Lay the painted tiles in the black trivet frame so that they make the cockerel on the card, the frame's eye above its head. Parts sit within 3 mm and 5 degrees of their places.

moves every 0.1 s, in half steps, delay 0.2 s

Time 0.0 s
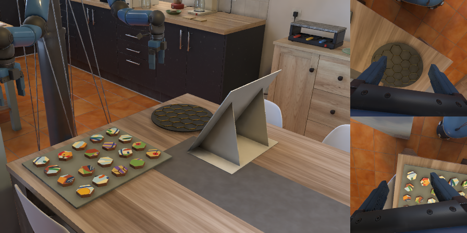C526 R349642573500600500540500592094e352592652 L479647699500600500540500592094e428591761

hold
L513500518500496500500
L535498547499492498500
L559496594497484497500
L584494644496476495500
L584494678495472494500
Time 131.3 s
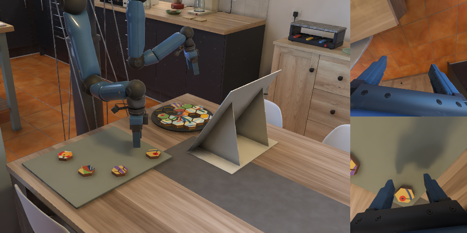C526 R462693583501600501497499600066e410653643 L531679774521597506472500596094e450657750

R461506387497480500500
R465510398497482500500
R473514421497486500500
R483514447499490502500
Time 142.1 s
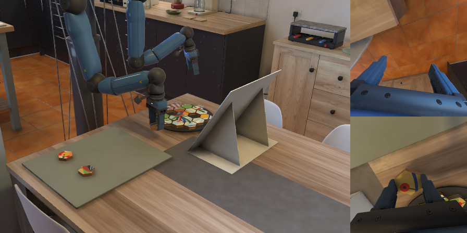C526 R482692625500600499438500578053e411655655 L531679774521597506472500596094e450657750

R505504618502462501500
R507504619503462500500
R505506618503460500500
R505508612502462501500
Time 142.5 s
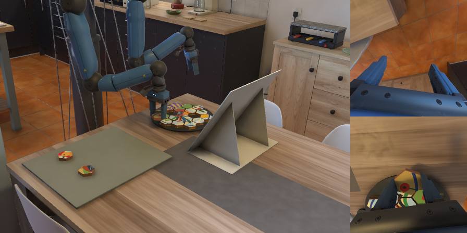C526 R483692650500600499417501556053e407656662 L531679774521597506472500596094e450657750

R506512600500466500500
R504514576501476498500
R502516550503484500500
R502510524
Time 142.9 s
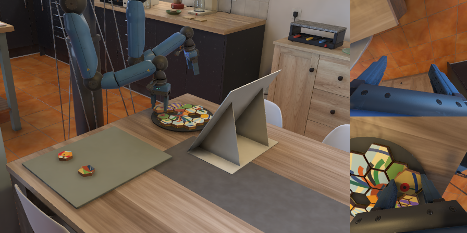C526 R484694674500600499405500531053e407656666 L531679774521597506472500596094e450657750

hold
R502500501500500500500
hold
R502502501
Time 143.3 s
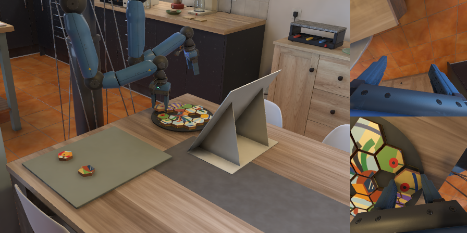C526 R484696681500600500403500524053e407656667 L531679774521597506472500596094e450657750

R503516500
R503530500
R502528501
R500516500500500500513
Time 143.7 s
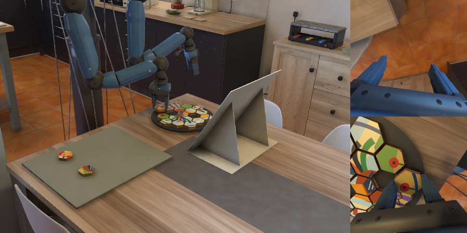C526 R484698681500600500403500524053e407656667 L531679774521597506472500596094e450657750

R500506500
hold
hold
hold
